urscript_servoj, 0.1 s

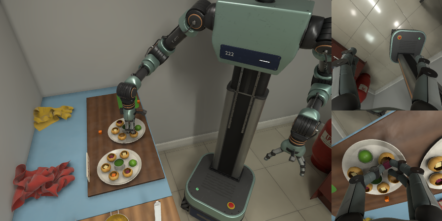R joints -13 44 101 43 -86 -18, 363 -439 66, 0 0 -100, 90 43 0, 8, tips 0 -13 145, 12 14 147, -12 10 146. L joints -43 13 130 10 -86 98, 189 270 44, 0 0 -100, 0 -100 0, 126, tips 0 75 145, 12 -74 147, -12 -74 147. Torso joints 808. Base. Camera 989 134 859, -67 -40 -63, -51 86 -1
servoj([-0.2192, 0.7690, 1.7691, 0.7472, -1.4934, -0.3085]) # right
rq_move(240) # right
set_thumb([0.000, -0.013, 0.145]) # right
set_index([0.012, 0.014, 0.147]) # right
set_middle([-0.012, 0.010, 0.146]) # right
servoj([-0.7529, 0.2319, 2.2664, 0.1682, -1.5021, 1.7182]) # left
rq_move(0) # left
set_thumb([0.000, 0.075, 0.145]) # left
set_index([0.012, -0.074, 0.147]) # left
set_middle([-0.012, -0.074, 0.147]) # left
set_torso([0.808])
set_base([0.000, 0.000, 0.0000])

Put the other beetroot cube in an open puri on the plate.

servoj([-0.2150, 0.7525, 1.7542, 0.7331, -1.4886, -0.3286]) # right
rq_move(255) # right
set_thumb([0.000, -0.009, 0.144]) # right
set_index([0.012, 0.007, 0.145]) # right
set_middle([-0.012, 0.010, 0.145]) # right
set_base([0.000, 0.000, 0.0002])
